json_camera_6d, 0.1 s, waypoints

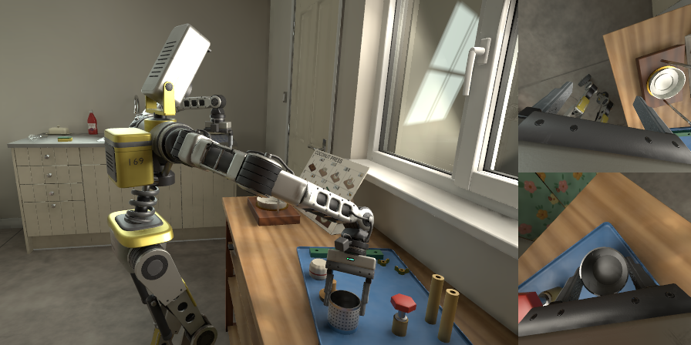R 201 314 783, -23 94 -24, -91 -12 38, 71. L -189 -115 1531, -2 97 25, 94 10 -31, 110. Base. Camera 546, 3 -97 -24
{"right": {"position": [0.201, 0.314, 0.783], "rotation": [-0.335, -0.304, -0.892, -0.915, -0.122, 0.385], "gripper": 0.071}, "left": {"position": [-0.189, -0.115, 1.531], "rotation": [0.328, -0.224, 0.918, 0.944, 0.103, -0.313], "gripper": 0.110}, "base": [0.000, 0.000, 0.000]}

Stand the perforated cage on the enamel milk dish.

{"right": {"position": [0.203, 0.270, 0.777], "rotation": [-0.328, -0.300, -0.896, -0.917, -0.128, 0.378], "gripper": 0.061}, "left": {"position": [-0.190, -0.114, 1.531], "rotation": [0.336, -0.223, 0.915, 0.942, 0.106, -0.320], "gripper": 0.110}, "base": [0.000, 0.000, 0.000]}
